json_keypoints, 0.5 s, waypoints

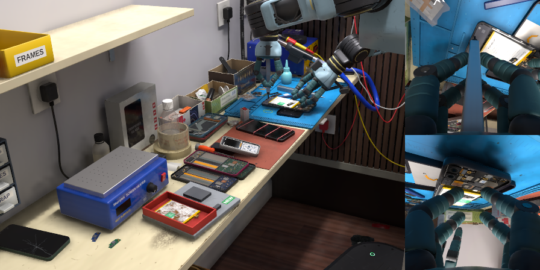R 378 -23 44, 54 46 -70, -66 75 -1, 20, tips 19 -18 131, 19 18 131, -19 18 131, -19 -18 131. L 485 6 80, -10 17 -98, -80 -61 -2, 7, tips 19 13 131, 19 -10 131, -19 -4 129, -19 6 130. Base. Camera -528 1255 645, 66 -62 -42, -70 -71 -5
{"right": {"points": [313.1, -78.5, 128.2, 391.6, -37.7, 44.7, 365.3, -7.8, 44.1], "thumb": [18.6, -17.9, 131.3], "index": [18.6, 18.1, 131.3], "middle": [-18.6, 17.5, 130.9], "ring": [-18.6, -18.1, 131.0]}, "left": {"points": [497.3, -14.5, 198.1, 474.5, -2.5, 80.2, 495.9, 13.7, 80.7], "thumb": [18.8, 13.2, 130.6], "index": [18.6, -9.9, 130.9], "middle": [-18.6, -3.9, 129.1], "ring": [-18.6, 6.1, 130.3]}, "base": [0.0, 0.0, 0.000]}

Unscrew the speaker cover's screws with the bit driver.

{"right": {"points": [315.4, -79.5, 117.6, 394.0, -40.4, 32.8, 364.6, -6.8, 32.8], "thumb": [21.6, -21.4, 133.0], "index": [18.6, 19.9, 131.6], "middle": [-18.6, 17.7, 131.0], "ring": [-18.6, -18.3, 131.1]}, "left": {"points": [502.1, -8.6, 193.8, 482.1, -24.4, 76.1, 474.9, -5.7, 76.6], "thumb": [18.4, -2.8, 123.7], "index": [17.6, 15.0, 117.0], "middle": [-18.6, 14.9, 117.8], "ring": [-18.6, -14.9, 118.3]}, "base": [-0.1, 0.0, 0.000]}
